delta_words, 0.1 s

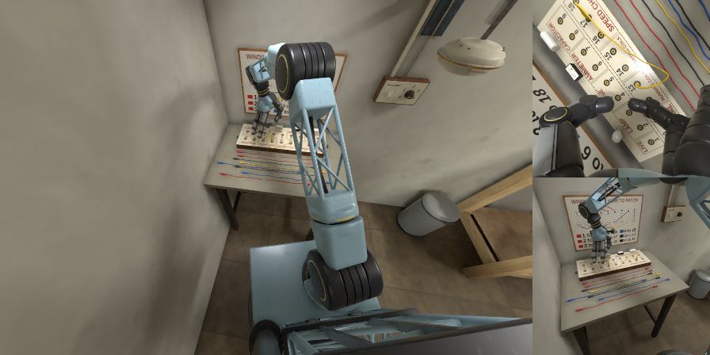R 43 638 845, 31 95 -6, -74 20 -64, 21, tips 0 -23 158, 30 125 157, 0 20 161, -30 125 156. Base. Camera 787, 0 81 59, 100 0 0

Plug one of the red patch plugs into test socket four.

R right 21 up 48 near 12 tipaway 5 cw 9 tipleft 1 close 1t500501500i500500500m500500500r500500500 B500500500
